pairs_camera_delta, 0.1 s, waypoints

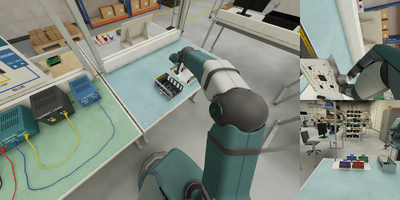R 193 -257 721, 44 12 89, -63 -66 41, 0, tips 15 37 124, 16 57 125, 7 44 63. Base. Head 52 58. Camera 716, 0 -53 -85

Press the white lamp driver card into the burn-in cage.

position x=+1 y=+0 z=+1 rotation rx=-0.1 ry=+0.1 rz=+0.3 thumb thumb_x=+3 thumb_y=+23 thumb_z=-10 index index_x=+5 index_y=-23 index_z=-11 middle middle_x=+0 middle_y=+0 middle_z=+0 | base forward=-65 left=+0 turn_left=-0.8 | head pan=-0.2 tilt=+0.0
